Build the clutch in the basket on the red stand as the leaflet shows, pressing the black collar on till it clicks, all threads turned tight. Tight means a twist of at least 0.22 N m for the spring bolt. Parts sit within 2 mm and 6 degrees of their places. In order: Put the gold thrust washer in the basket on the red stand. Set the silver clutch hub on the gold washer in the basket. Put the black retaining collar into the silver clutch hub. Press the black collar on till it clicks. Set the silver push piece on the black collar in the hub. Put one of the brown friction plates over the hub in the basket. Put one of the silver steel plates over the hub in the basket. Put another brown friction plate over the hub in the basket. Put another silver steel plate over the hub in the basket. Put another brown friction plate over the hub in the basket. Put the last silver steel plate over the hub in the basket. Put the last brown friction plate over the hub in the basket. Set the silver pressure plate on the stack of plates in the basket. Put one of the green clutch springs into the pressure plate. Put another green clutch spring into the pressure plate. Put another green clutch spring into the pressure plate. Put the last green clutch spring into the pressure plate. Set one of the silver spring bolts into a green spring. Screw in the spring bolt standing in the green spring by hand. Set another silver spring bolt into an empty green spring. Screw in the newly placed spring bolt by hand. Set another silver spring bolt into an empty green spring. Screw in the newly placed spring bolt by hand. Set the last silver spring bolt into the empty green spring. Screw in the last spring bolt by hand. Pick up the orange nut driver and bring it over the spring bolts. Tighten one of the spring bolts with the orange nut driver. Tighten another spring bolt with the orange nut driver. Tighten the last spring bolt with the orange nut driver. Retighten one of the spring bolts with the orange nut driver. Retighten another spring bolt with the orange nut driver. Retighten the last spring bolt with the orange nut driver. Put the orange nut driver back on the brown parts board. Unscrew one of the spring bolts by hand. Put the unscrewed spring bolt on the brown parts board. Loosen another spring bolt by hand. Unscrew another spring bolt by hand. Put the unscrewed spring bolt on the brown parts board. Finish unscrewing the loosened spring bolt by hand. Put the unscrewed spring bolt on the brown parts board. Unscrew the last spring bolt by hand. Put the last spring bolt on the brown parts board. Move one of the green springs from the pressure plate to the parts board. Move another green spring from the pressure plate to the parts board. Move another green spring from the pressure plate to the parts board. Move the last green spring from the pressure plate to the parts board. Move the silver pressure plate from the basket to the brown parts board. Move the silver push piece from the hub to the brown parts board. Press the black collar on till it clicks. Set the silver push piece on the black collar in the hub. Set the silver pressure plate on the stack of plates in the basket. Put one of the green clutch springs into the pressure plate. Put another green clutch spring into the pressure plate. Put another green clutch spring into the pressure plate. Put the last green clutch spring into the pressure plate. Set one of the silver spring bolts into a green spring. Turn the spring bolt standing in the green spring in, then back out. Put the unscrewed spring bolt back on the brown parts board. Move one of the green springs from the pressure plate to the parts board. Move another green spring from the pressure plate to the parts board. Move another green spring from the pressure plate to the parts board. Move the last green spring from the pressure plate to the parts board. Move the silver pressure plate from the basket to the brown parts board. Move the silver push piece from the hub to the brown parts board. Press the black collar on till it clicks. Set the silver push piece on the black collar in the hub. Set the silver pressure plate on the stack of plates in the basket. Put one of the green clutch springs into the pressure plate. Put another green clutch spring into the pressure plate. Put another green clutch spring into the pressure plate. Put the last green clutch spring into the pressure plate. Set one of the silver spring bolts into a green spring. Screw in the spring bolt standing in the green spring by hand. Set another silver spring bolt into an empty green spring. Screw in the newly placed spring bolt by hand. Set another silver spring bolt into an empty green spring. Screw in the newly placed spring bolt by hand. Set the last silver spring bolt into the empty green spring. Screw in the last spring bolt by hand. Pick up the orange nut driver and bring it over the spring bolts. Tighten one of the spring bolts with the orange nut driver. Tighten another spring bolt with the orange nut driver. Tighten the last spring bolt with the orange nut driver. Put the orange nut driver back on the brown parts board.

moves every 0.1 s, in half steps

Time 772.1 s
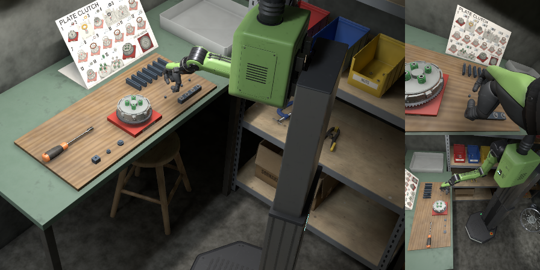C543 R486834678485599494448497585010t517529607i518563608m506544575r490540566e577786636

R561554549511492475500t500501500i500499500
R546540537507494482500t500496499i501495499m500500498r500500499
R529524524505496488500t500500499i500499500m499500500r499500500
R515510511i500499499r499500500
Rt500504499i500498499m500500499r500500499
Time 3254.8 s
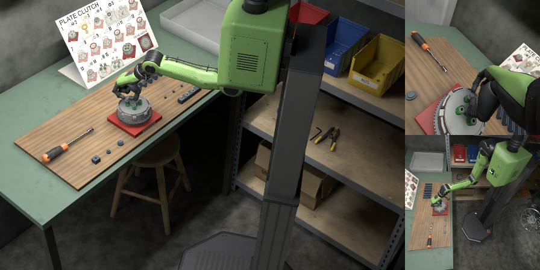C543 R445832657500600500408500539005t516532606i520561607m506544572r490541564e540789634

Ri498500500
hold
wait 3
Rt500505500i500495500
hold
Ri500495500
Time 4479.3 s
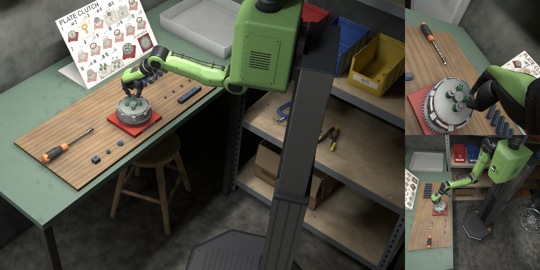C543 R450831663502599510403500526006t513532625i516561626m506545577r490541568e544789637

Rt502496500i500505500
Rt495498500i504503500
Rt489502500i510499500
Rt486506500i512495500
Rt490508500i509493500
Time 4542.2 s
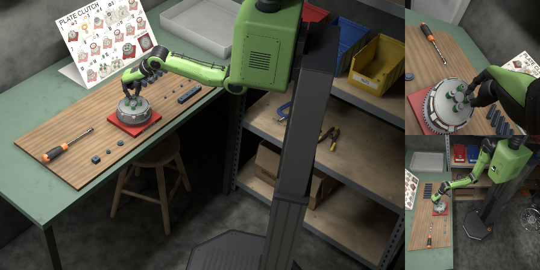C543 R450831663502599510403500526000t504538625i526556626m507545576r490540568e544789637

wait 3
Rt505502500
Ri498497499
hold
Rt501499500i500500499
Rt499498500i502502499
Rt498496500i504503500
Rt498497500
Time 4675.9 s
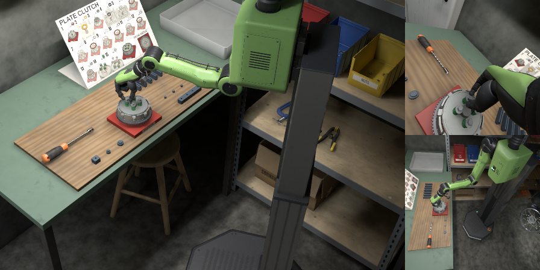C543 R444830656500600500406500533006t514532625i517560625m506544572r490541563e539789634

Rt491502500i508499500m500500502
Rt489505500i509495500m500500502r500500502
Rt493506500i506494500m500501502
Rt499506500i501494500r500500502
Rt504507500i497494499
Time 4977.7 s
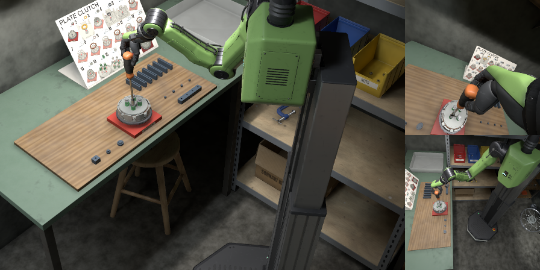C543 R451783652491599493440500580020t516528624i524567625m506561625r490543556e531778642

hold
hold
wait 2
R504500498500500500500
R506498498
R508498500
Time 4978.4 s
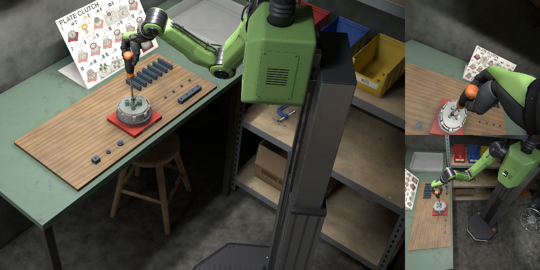C543 R452783652492599493440501580020t516528624i524566625m506561625r490543556e531778642

R506500500
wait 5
Rt499512497i498488497m500498500
hold
hold
hold
Rt500510497i498492497m500499499
Rt500503499i499497499
Rt500499500i500501500m500501500
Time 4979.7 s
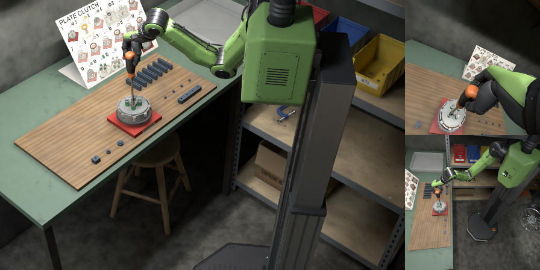C543 R452783652491599493440500580021t515527624i524566625m506561625r490543556e532778643

Rt500498500i500502500m500502500
Rt500497500i500503500m500504500
Rt500496500i500504500m500505500
Rt500489500i500511500m500515500r500498504
R500500500500500500500t500491500i500509500m500514500r500499505
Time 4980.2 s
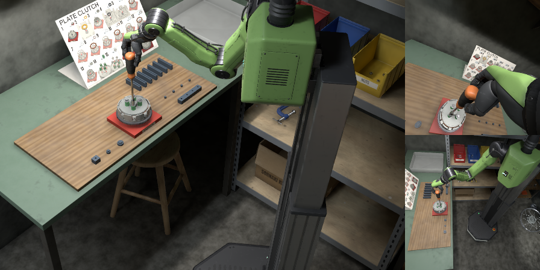C543 R452783652492599493440500580034t515521624i524573625m506568625r490543557e532778643

Rr500499505
Rr500499506
hold
Rr500499504
hold
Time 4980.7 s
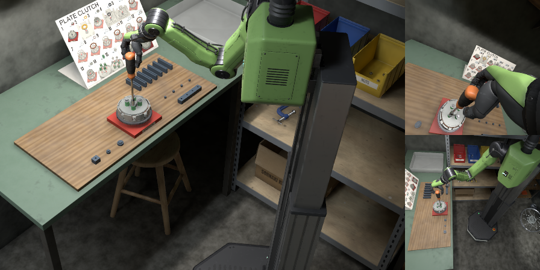C543 R452783652492599493440500580049t515515624i524579625m506578625r490540565e532778643

hold
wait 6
R500500498502496498500
R500500498504492496500
R498500496506486494500
R496500494506484492500
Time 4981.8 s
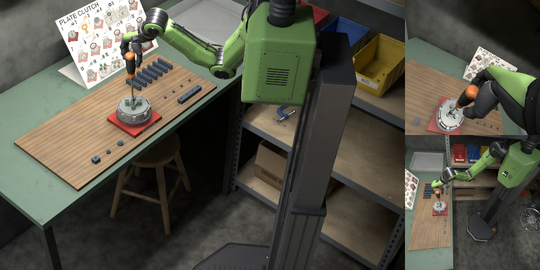C543 R452783652495600496435500576049t515515624i524579625m506578625r490540566e531778642

R494500492508482492500
R494500492508480492500
R496500494508478492500
R496500494508480494500
R496500494508480494500
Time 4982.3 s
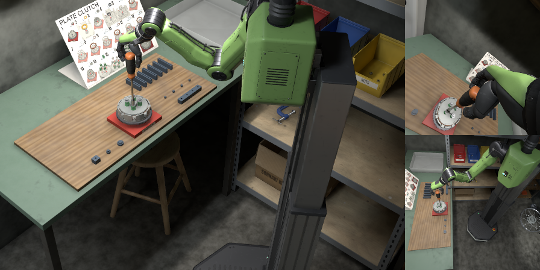C543 R451783650502600503423500563049t515515624i524579625m506578625r490540566e529778640

R496500492508480494500
R496500494506484496500
R498500496504488498500
hold
R500500498
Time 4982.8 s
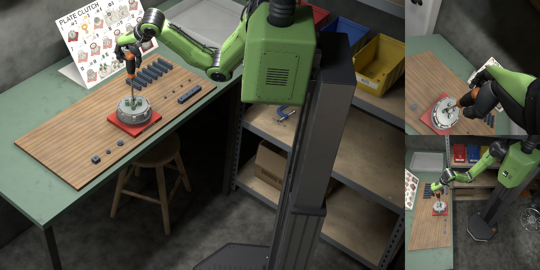C543 R451783649505600507416500555049t515515624i524579625m506578625r490540566e528778639

R500500500500500500500
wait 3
Rt500504500i500496500m500496500
Rt500505500i500495500m500495500
Rt500505500i500495500m500495500
Rt500504500i500495500m500495500
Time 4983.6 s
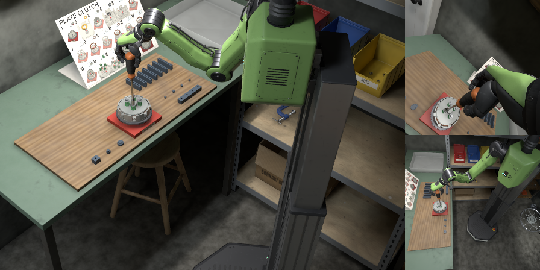C543 R451783650505600507416500555039t515520624i524574625m506573625r490540566e528778639

Rt500504500i500495500m500495500
Ri500495500m500495500
Rt500504500i500495500m500495500
Rt500504500i500495500m500495500
Rt500504500i500495500m500495500
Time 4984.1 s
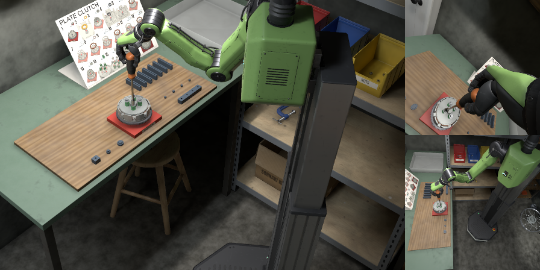C543 R451783650505600507416500555027t515524624i524566626m506566625r490540566e528778639

Rt500499500i500494500m500498500
Rt500507499i499497499m500497499
Rt502523494i498491497m500491496r500500498
Rt503536486i497486494m500485493r500500497
Rt502528490i498488495m500488494
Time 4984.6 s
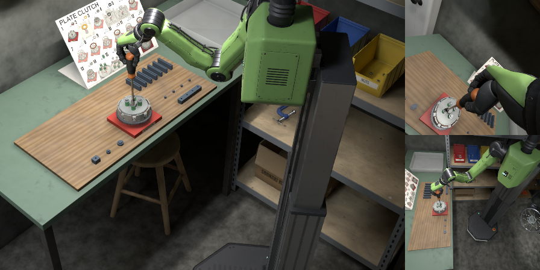C543 R451783650505600507416500555022t516527624i524564625m506565625r490540564e528778639

Rt502527490i498486495m499486494r500500497
Ri498485496m499485494r500500497
Rt502527490i497484495
Rt502528490i497484495m500484494r500500497
Rt502529489
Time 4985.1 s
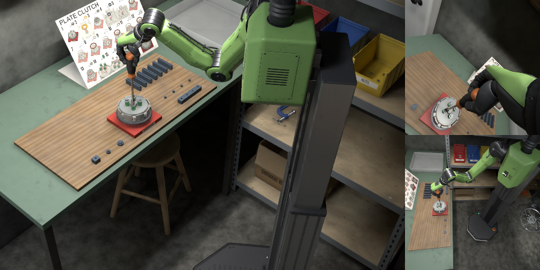C543 R451783650505600507416500555022t516527624i524564625m506564625r490540559e528778639

Rr500501497
hold
Rm500484493r500501498
hold
hold
R500500500498504500500t502531488i498484494r500501499
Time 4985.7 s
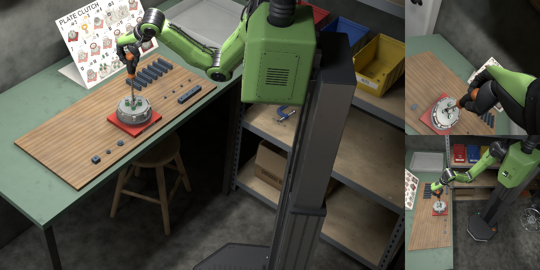C543 R451783650505600507416500555022t516527624i524564625m506564625r490542556e528778639

R500500500496508502500t502532487i497483494m499483492
R500500500494514504500t503533487i497483494
R500500500492516506500m499482492r500501500
R500500502490518507500t503534486i497482494
R500500502492518506500t503535486
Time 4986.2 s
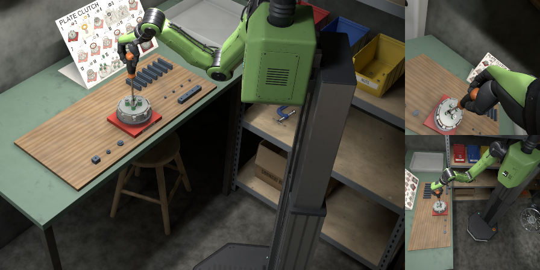C543 R450783650501600501424500565022t515527624i524564626m505564625r490543556e529778640

R500500502492518508500t503536485i497482493m501482492
R502500500492518508500t504538483i497481492m501481491
R502500500490518509500
R500500500490518509500t505538483
R500500502492518508500
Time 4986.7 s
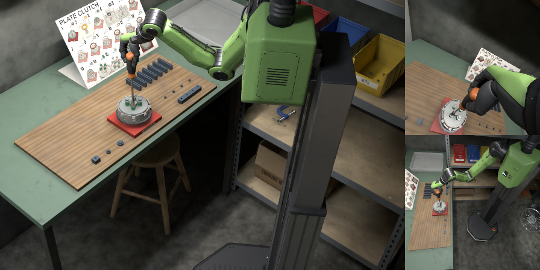C543 R450783650493600494435500576022t513527624i523563625m507565625r490543556e530778641

R500500502493516510500
R500500500494514508500
R502500500494510508500t509538484i498482493
R500500500496506504500
hold
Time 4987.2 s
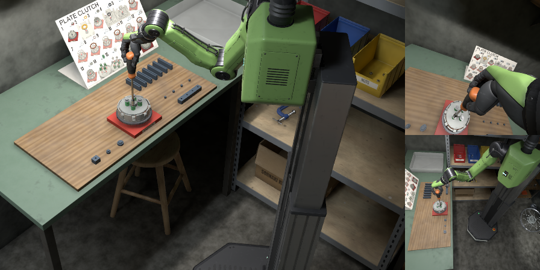C543 R451783650487599490442500582021t512527624i525562625m508565625r490543556e532778642

R498500498t510538483m498479490
hold
hold
hold
R500500498498504504500
R500500498496506506500t510538483
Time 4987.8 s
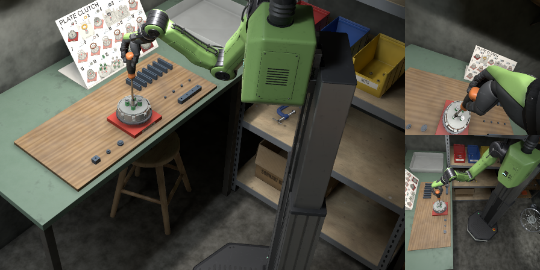C543 R451783650486598490444501583021t513527624i526562625m509565625r490543556e532778641

R500500500495510510500
R500500500495512512500
R502500500493514512500t511538483m496478491
R502500498493514512500
R500500498493512510500
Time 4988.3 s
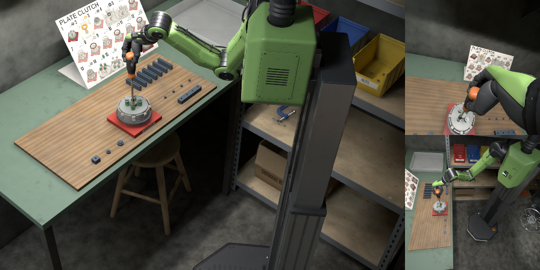C543 R450783650476596487452500588021t512528624i525561625m506566625r490543556e535779642

R500500500494508508500t514538483
hold
R502500500
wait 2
Rt515538482i495483493m499478490
hold
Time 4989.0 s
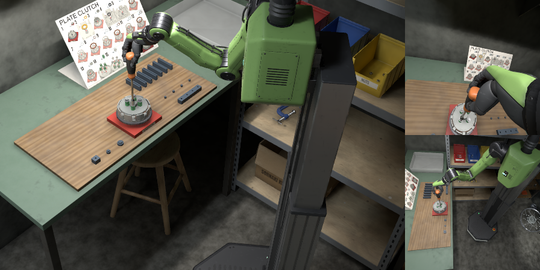C543 R450783650473595486454500589020t512528624i525561625m506566625r490543556e536779642

hold
hold
Rt515538482m501479491
R502502502
hold
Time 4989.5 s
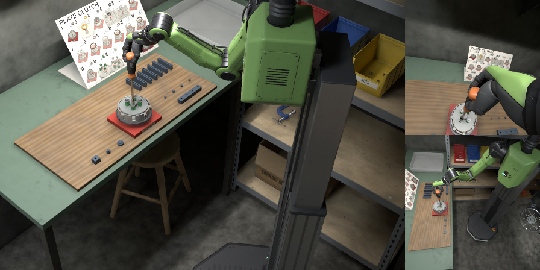C543 R450783650473595486453500588021t515528624i523562625m507565625r490543556e536779642

R502500502498504500500
hold
hold
R500500500498504504500
R502500500496506508500
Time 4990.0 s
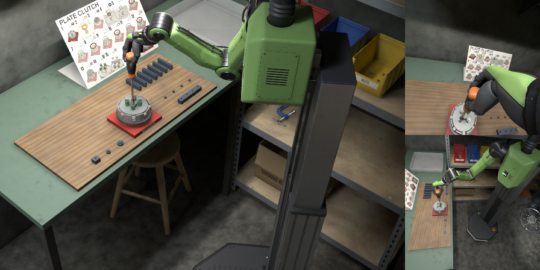C543 R450783650472595486454500589021t515528624i523562625m508565625r490543556e537779643

R504502500495510510500
R504502502493512512500
R502502502493512512500
R502500500495508510500
hold
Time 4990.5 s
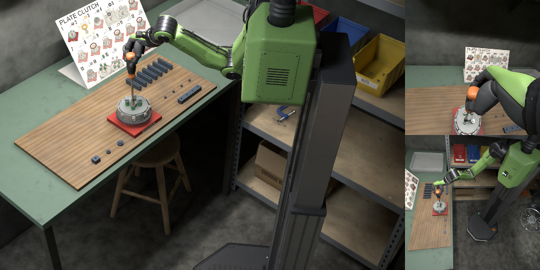C543 R451783650463591484460500592021t515528624i523562625m508565625r490543556e541780644

R500500500498504502500
Rt514538482m497478491
hold
hold
Rt514533486i498485494m496481492
Rt514529489i499487495m496483494
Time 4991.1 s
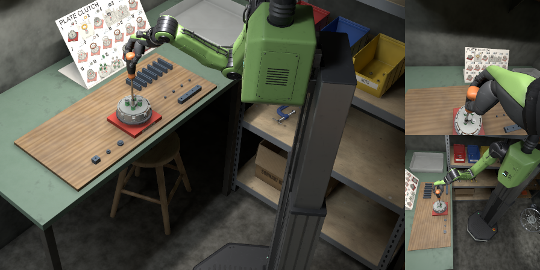C543 R451783650462591484461500592021t515528624i523563625m508565625r490543556e541780644

Rt512525491i499488496m496485495
Rt511522492i499490496m498487496
Rt509521493m499489496
Rt508519494i498491497
Rt507518495i498492497
hold
Rt507517495
R500500500500500498500i498493498m500490497
R500500500502498494500
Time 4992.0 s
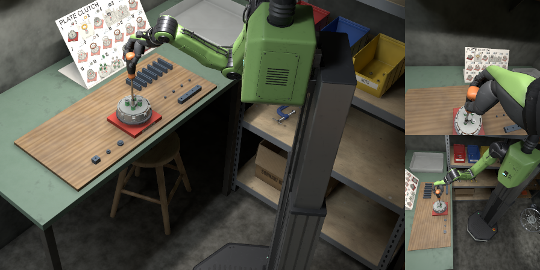C543 R451784650463591484461500592022t517527624i524563625m506565625r490543556e541780644

R498500500504496492500
R498498500503494490500
R498498500503494490500t506516496
R498498502503494490500
R498500502504494492500
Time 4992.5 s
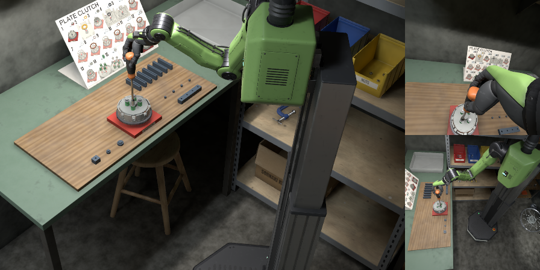C543 R450783650472595486455500590022t518526624i523563625m506565626r490543556e537779643

R498500500504496494500
R500500500502498496500t504517496i499493498
hold
Rt503516496
hold
Ri499493498
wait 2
Rt501508498i500497499m500495498
Rt499500500i499500500m500499500
Rt500499500i500502500m500502500
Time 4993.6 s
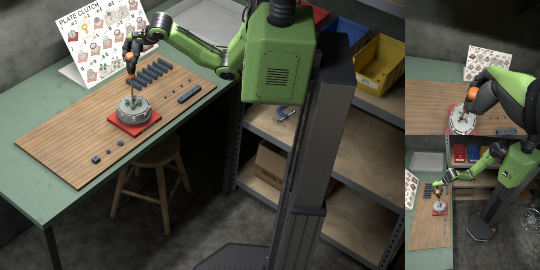C543 R450783650474596486454500589024t517525625i524564625m506565626r490543556e536779643

Rt501498500i500503500m500503500
Rt501497500i500504500m500504500
Rt500493500i500509500m500508500r500499502
Rt498491500i500512500m500511500r500499505
R500498500r500499505
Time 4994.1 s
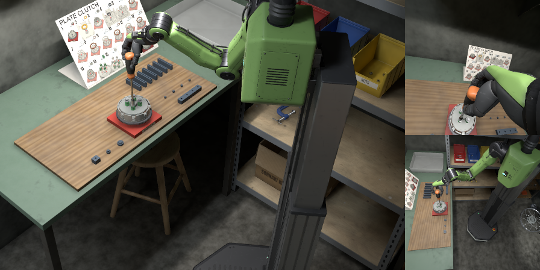C543 R450784650474596486454500589044t517517625i524575625m506576626r490542559e536779643

Rr500499505
Rt499499500r500499505
Rr500499504
Rr500499503
hold
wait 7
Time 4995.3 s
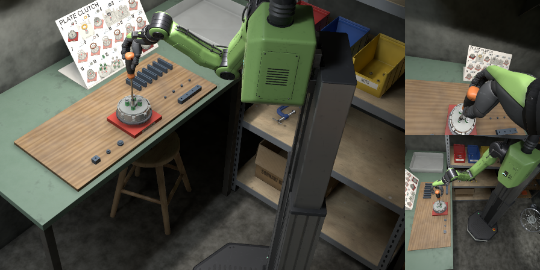C543 R450783651474596486454500589049t516515625i524578625m506579626r490540566e536779643

R500500498502498498500
R498500498504494494500
R496500498505490490500
R496500498507486488500
R496500498509484487500
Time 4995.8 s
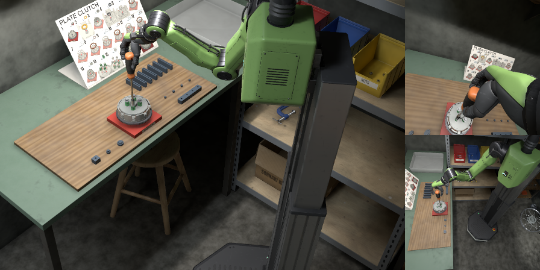C543 R450783650482598489447500585049t516515625i524578625m506579626r490540566e533779642

R496498498509482487500
R498498498509482487500
R498498498509482487500
R498500498507482490500
R496500498507482490500
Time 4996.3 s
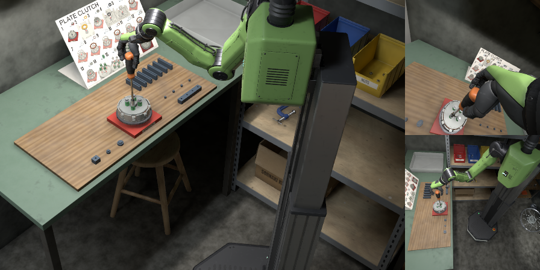C543 R450783650494600494434500575049t516515625i524578625m506579626r490540566e530778641

R498500500508486494500
R498500500506490496500
hold
hold
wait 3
Rt499506500i500495500m500494500
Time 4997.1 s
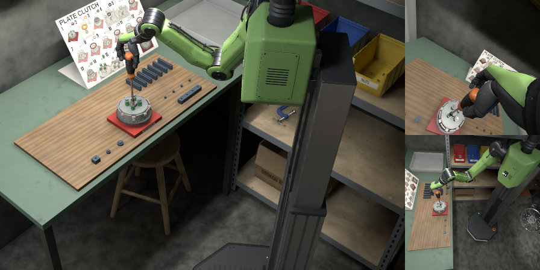C543 R450783651497600497430500571048t516515625i524578625m506579626r490540566e529778640

hold
Ri500495500m500494500
Rt500505500i500495500m500494500
Rt500505500i500495500m500494500
Rt500505500i500495500m500494500
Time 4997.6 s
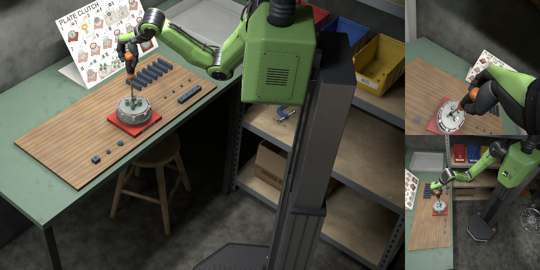C543 R450783650497600497430500571030t515524625i524569625m506568626r490540566e529778640

Rt500506499i500495500m500494499
Rt500506499i500495500m500494499
Rt500501500i500495500m500499500
Rt500505499i499498499m500498499
Rt501512497i499497499m500495498r500500498
Rt502518495i499495498m500492497r500500497
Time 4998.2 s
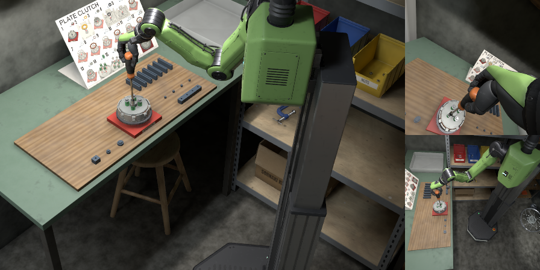C543 R450783650497600497430500571025t515526625i524566625m506566626r490540565e529778640

Ri499493498
Ri499492498m500491497r500500497
Rt501516496r500500497
hold
Rr500500497
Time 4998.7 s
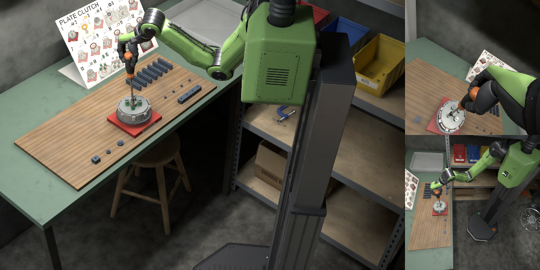C543 R450784651497600497430500571023t515527624i524565625m506565626r490540560e529778640

hold
hold
Rr500501498
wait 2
R500498498502496498500r500501499
R500498498504494496500
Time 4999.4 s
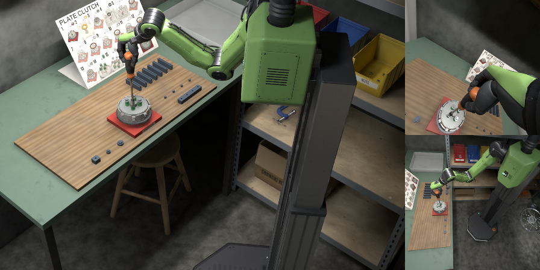C543 R450784651498600498429500570023t515527624i524565625m506565626r490542557e529778640

R500498498504492496500
R500498498504492496500
R500498498504492496500
R500500498504492498500
hold
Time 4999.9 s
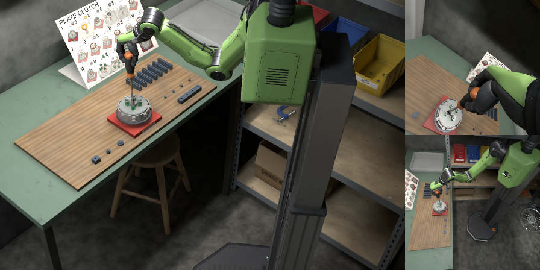C543 R450783650501600501424500565023t515527624i524565625m506565626r490542556e528778640

hold
hold
R500496500
R500494500500500498500
hold
hold
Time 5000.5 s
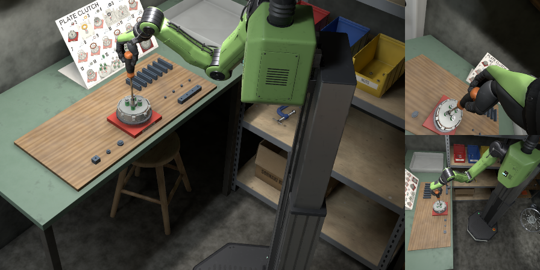C543 R450783650502600501424500565023t515527624i524565625m506565626r490542556e528777640

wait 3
R500496498
R500494498
hold
hold
R500498500
hold
hold
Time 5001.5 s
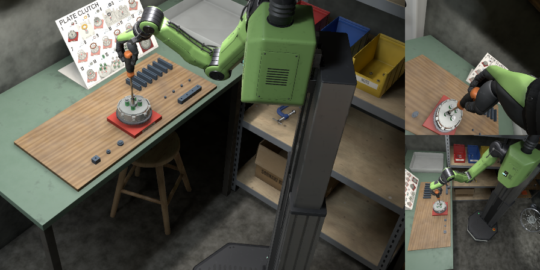C543 R450782650502600501424500565023t515527624i524565625m506565626r490542556e527777640

hold
R500496500
R500492500
R500490500
R502490500
hold
